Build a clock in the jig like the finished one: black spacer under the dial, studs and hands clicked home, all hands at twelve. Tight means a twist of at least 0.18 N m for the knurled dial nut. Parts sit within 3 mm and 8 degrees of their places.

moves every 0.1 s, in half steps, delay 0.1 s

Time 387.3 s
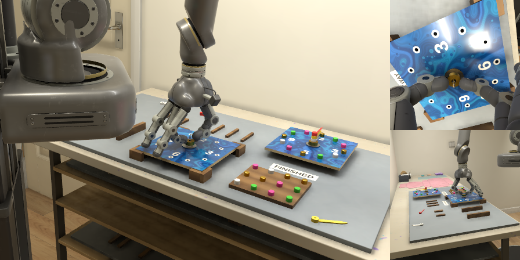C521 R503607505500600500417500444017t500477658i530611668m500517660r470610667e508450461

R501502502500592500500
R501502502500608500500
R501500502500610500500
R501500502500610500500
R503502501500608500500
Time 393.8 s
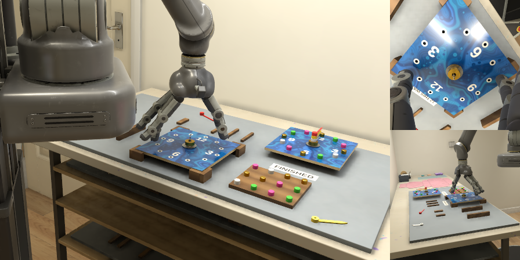C521 R503602505500600500402500481153t500408676i530618663m500590678r470624657e442455495

R502500499500424500500t500511500m500489500
R499500498500418500500t500509499m500490499
R499498498500418500500t500508499m500489499
R500498500500420500500t500507500m500489500
R502500499500420500500t500507500m500488500
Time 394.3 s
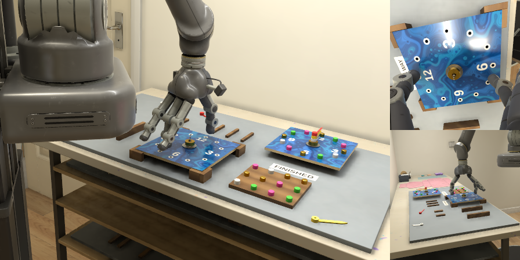C521 R503601505501600500442501419124t500424676i530619662m500570678r470624657e453448489

R502500499500418500500t500507500m500487500
R502500499500420500500t500507500m500488500
R502500499498420501500t500508499m500488500
R500500500498418501500t500508499m500488500
R500500500500418500500t500509500m500488500
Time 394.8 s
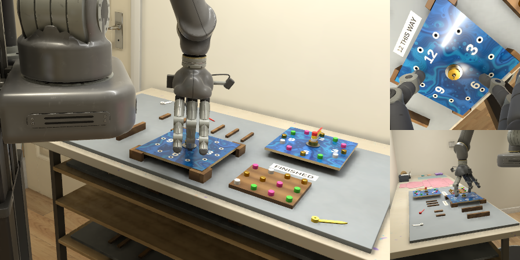C521 R503602505500600500509500400100t500432676i530619662m500555678r470624657e461445485

R502498499501420502500t500509500m500488500
R502498499501420502500t500510500m500488500
R500500500500420500500t500510500m500488500
R500500500500420500500t500510500m500488500
R500500500500420500500t500512500m500488500
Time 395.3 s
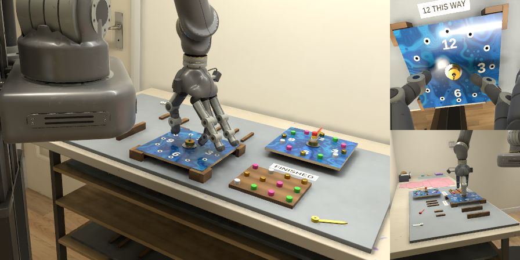C521 R504602505500600500578500437070t500445676i530619662m500537678r470624657e469443480

R503500501500420500500t500512500m500495500
R501500502500418500500t500512500m500495500
R500500500501418502500t500512500
R500500500501420502500t500512500
R500498500500420500500t500512500
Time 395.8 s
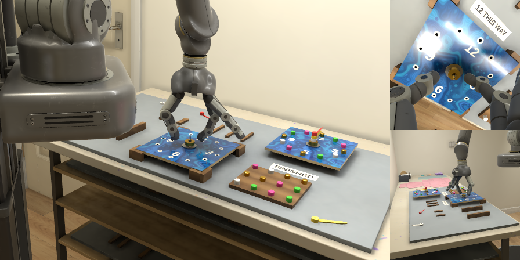C521 R504602505500600500599500513043t500460676i530619662m500526678r470624657e477442476

R498498501500420500500t500508498i500505496m500487496r500498502
R498500501500420500500t500503500i500506495m500500501r500501500
R500500500500420500500t500507498i500505496m500492497r500499501
R500500500500418500500t500501501i500504497m500506502r500501499
R498500501500418500500
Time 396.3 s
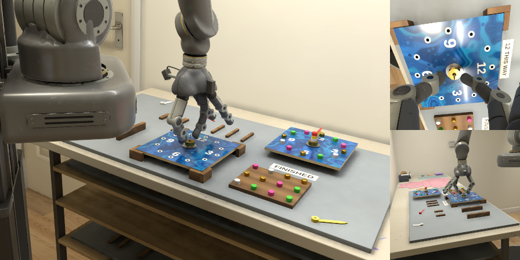C521 R504601505500600500561500580027t500471675i530623659m500521677r470624657e483442472

R498500501500420500500t500499501
R500500500500420500500
R500500500500420500500
R499500498500420500500m500501500
R497500499498418501500
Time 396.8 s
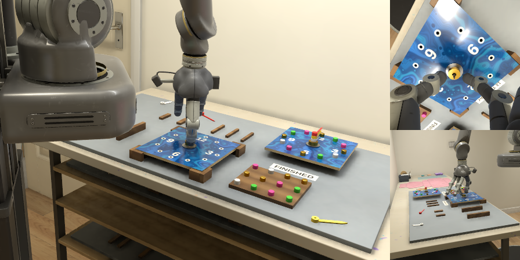C521 R503601506500600500477500597030t500472676i530624658m500525678r470625657e491442467

R497500499498418501500
R500500500500420500500
R500500500500420500500
R499500498500418500500
R499502498500418500500
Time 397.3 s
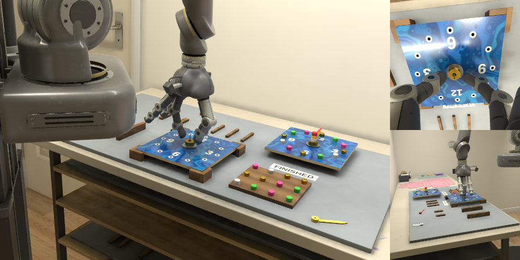C521 R503601505500600499419501558030t500472676i530624658m500525678r470625657e496443464

R499504498500420500500
R500506500500420500500
R500506500500420500500
R499506498500420500500
R499506498501418502500
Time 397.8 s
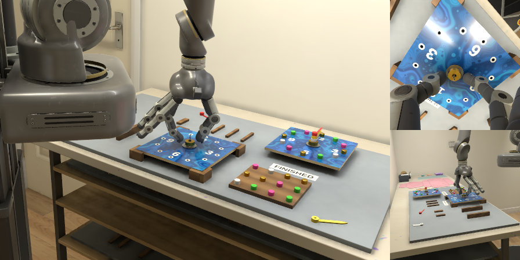C521 R503603505501600500403500475030t500472676i530624658m500525678r470625657e504446459

R500506500501418502500
R502508499500420500500
R500506500500438500500
R500502500500472500500
hold
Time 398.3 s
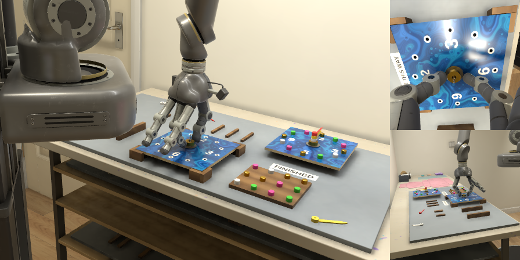C521 R503605505500600500439500421030t500472676i530624658m500525678r470625657e510450456

hold
hold
Rt500505500m500495500
hold
Rt500505500m500495500
Rt500501500m500499500
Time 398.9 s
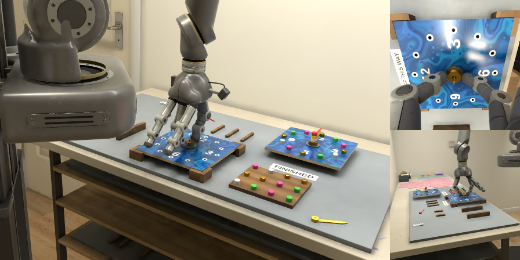C521 R503604505500600500441500419024t500475676i530624658m500522678r470625657e510450456

Rt500503499i500499500m500496498r500497502
Ri500496503m500495498r500493506
R498500501500522500500t500505498i500494505m500494498r500493506
R498500501500566500500i500496503r500493505
R498500501500596500500i500499501r500492506
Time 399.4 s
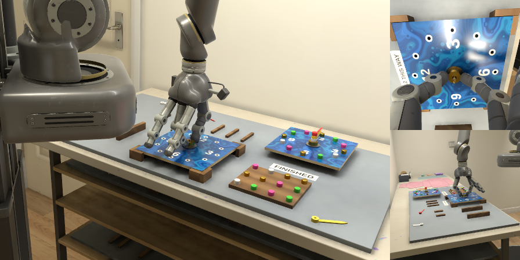C521 R503605505500600500435500424021t500476676i530616664m500520678r470620661e510449457

R498500501500604500500t500504499r500492506
R500498500500606500500i500501499
R500498500500610500500r500493505
R498500501500612500500
R501500502500614500500i500498501
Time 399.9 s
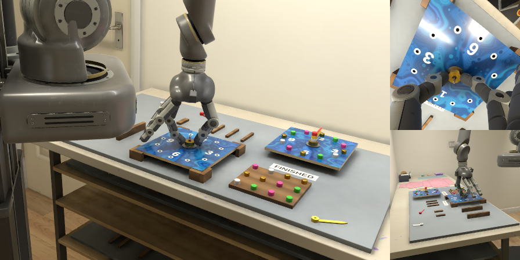C521 R503604505500600500401500513021t500476676i530614666m500520678r470610668e502446462

R501500502500614500500i500496502r500498501
R500500500500612500500
R500500500500612500500i500495503
R501500502500612500500i500495503
R503500501500612500500
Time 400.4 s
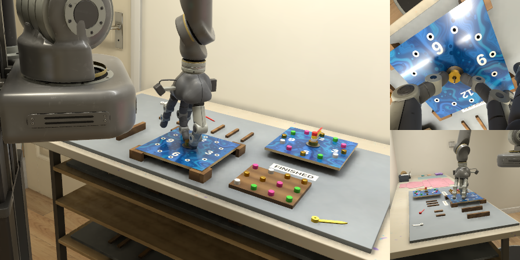C521 R503605506500600500478500598020t500476676i530609669m500520678r470606671e491444470

R502500499500612500500
R502500499500612500500
R502500499500612500500
R502500499500612500500e465500522
R501500497500612500500
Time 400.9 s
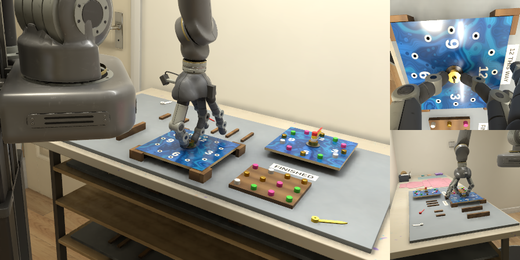C521 R504605505500600500577500564020t500476676i530605671m500520678r470606671e483444475

R499500498500612500500
R499500498500612500500
R499500498500610500500
R499500498499612498500
R499500498499612498500
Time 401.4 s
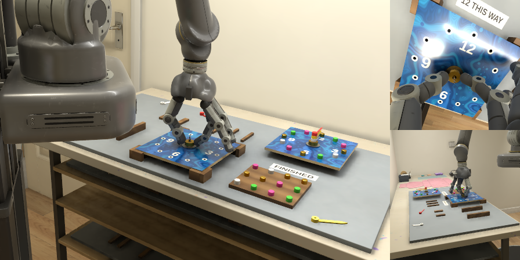C521 R503605505499600500592501461020t500476676i530605671m500520678r470606671e473445481

R499500498500612500500
R499500498500612500500
R499500498499612498500
R497500499499612498500
R497500499500612500500
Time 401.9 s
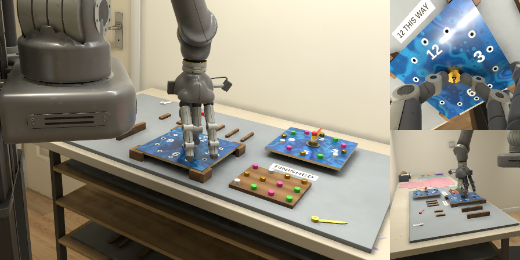C521 R503605505500600500518500402021t500476676i530605671m500520678r470606671e464447486

R499500498500612500500
R499500498500612500500
R498500501500610500500
R498500501500612500500
R500500500500598500500
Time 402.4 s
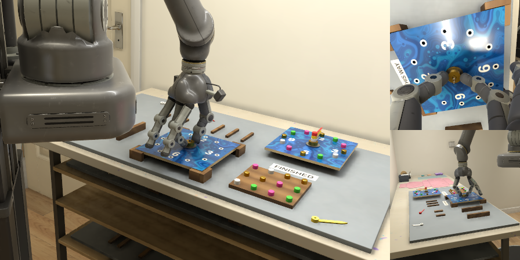C521 R503605505500600500421500439021t500476676i530605671m500520678r470606671e450453494

R500500500500554500500
hold
R499500498
hold
hold
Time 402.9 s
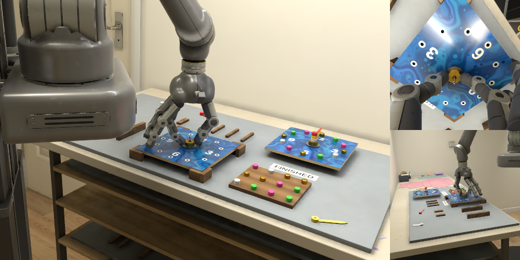C521 R503605505500600501402500481020t500476676i530605671m500520678r470606671e444457497

hold
R499500498
hold
hold
Rt500503499m500497499
Rt500501500m500499500
Rt500499500m500501500
Rt500497500m500503500
R499500498t500496500m500504500
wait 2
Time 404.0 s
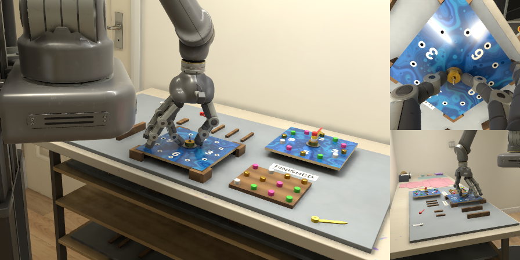C521 R503605505500600500402500481027t500473676i530605671m500523678r470606671e444456497

Rt500500499i500508495m500502500r500508495
R500500500500486500500i500513491r500513491
R500500500498442501500i500514490r500515489
R501500497500404500500i500512491r500511491
R502498499500390500500i500508494r500507494
R502498499500386500500t500500501i500505496r500504497
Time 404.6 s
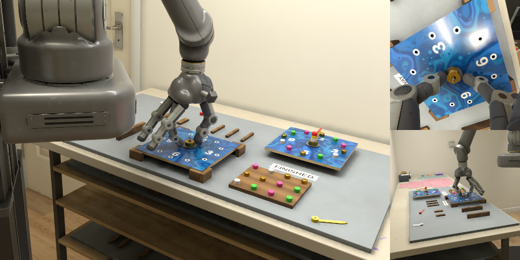C521 R503605505500600500418500443030t500472675i530619661m500525678r470620661e449453494

R500500500500386500500
R502500499500388500500r500501499
R502498499500388500500
R502498499500388500500
R502500499501388502500
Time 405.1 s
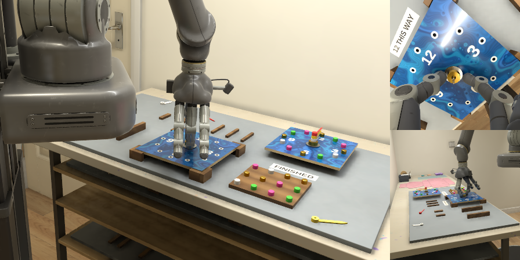C521 R503605505500600500514500401030t500472676i530624657m500525678r470624658e463447487

R501500502501388502500
R501500502500390500500
R500500500500390500500
R500500500500388500500
R503500501500388500500
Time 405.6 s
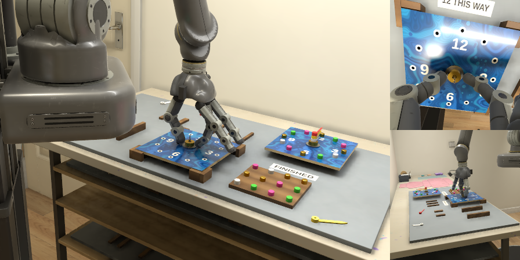C521 R503605505500600500595500468030t500472676i530624657m500525678r470624657e474444480

R501500502500388500500
R499498503501390502500
R498498501499390503500
R500500500500388500500
R498502501500388500500
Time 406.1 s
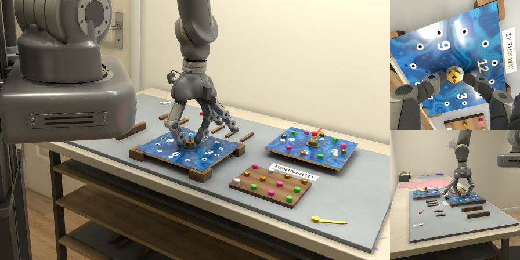C521 R503605505500600500572500569030t500472676i530624657m500525678r470624657e484444475

R497500499500390500500
R499500498500388500500
R499500498500388500500
R498500501500390500500
R498500501500390500500
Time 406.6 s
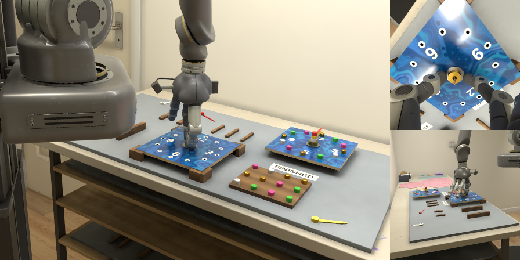C521 R503605505500600500470500595030t500472676i530624657m500525678r470624657e492444469

R499500498500388500500
R501500497500388500500
R499500498500388500500
R499500498500390500500
R499500498500392500500
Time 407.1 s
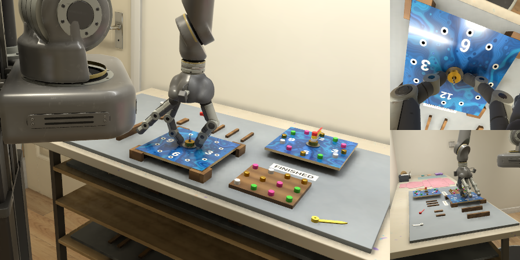C521 R503605505500600500400500507030t500472676i530624657m500525678r470624657e503447462

R501500497500392500500
R501500497500396500500
R500500500500404500500
R500500500500438500500
hold
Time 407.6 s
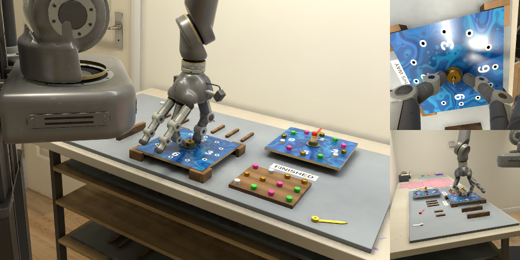C521 R503605505500600500438500421030t500472676i530624657m500525678r470624657e511450456

R500500500500498500500
hold
Rt500504500m500497500
Rt500506500m500495500
hold
Rt500501499m500495500
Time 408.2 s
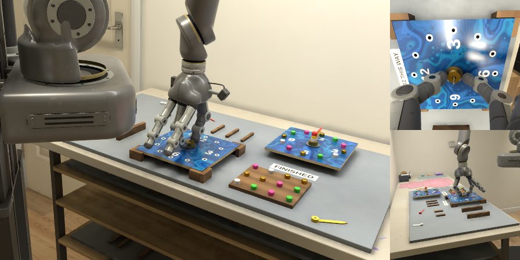C521 R503605505500600500441500419026t500474676i530624657m500523678r470624657e511450456

Rt500503499i500499501m500498499r500499501
Rt500505498i500494505m500496498r500495505
R499500498500504500500i500493506r500493506
R497500499500540500500t500506498i500492506m500496498r500493506e483492514
R497498499500582500500i500492506m500496499r500493506
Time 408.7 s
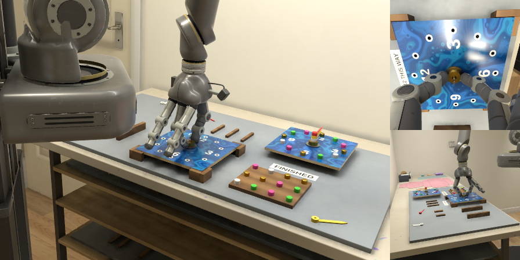C521 R503605505500600500431500427021t500476676i530618663m500520677r470618662e509449457

R498498501500602500500i500492506r500492506
R498500501500606500500i500492505r500494504
R498500501500608500500i500494504r500498502
R498500501500612500500r500498501
R500500500500612500500i500497502r500497502
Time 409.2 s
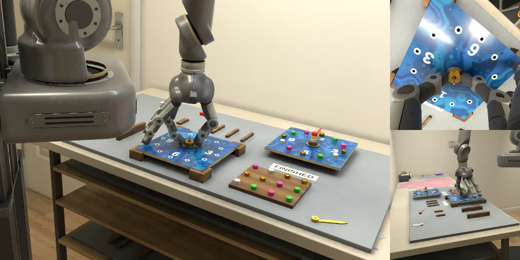C521 R503605505500600500401500511021t500476676i530608669m500520677r470612667e502447462

R500498500500612500500r500498501
R501498502500612500500r500497501
R500500500501612502500
R502500499501614502500t500505499r500496502
R503500501500614500500
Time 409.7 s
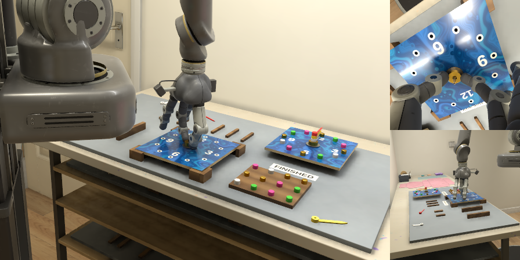C521 R503605505500600500465500594021t500476676i530606671m500520678r470607670e494445468

R501500502500612500500
R502500499500610500500
R502500499500612500500
R502500499500612500500
R502500499500612500500
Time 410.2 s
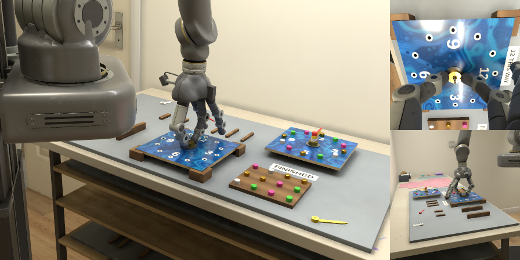C521 R503605505500600500575500566021t500477676i530606671m500521678r470605671e484444475

R501500497500612500500
R501500497500612500500
R501500497500612500500
R499500498500610500500
R499500498500612500500
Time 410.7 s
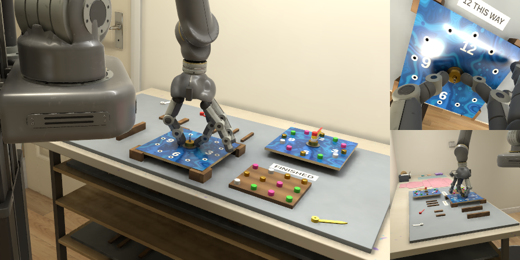C521 R503605505500600500593501463021t500477676i530606671m500521678r470605671e476444480

R499500496500612500500
R499500496500612500500
R499500498498612501500
R499500498498612501500
R497500499499612498500
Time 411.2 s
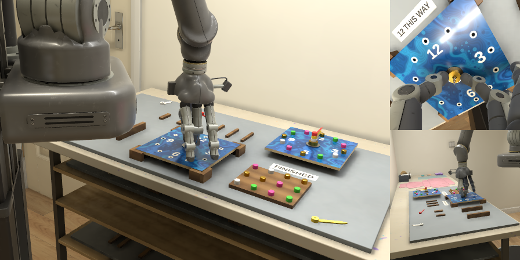C521 R503605505499600500520500402021t500476676i530606671m500520678r470605671e467446485

R497502497499612498500
R497500499500612500500
R497500499500612500500
R497500499498612501500
R497500499498610501500
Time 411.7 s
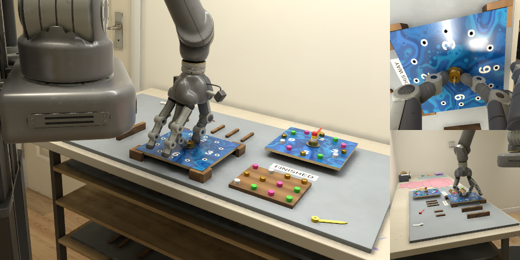C521 R503605505500600500415500447021t500476676i530606671m500520678r470605671e450453494

R497502499500580500500
R497502499500534500500
hold
hold
R499500498500500500500t500503499m500496499
Rt500501500m500499500
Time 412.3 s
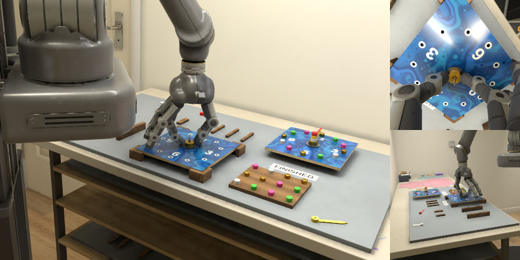C521 R503605505500600500402500481021t500476676i530606671m500520678r470605671e445456497

Rt500499500m500501500
Rt500498500m500502500
Rt500496500m500504500
hold
Rt500497500
hold
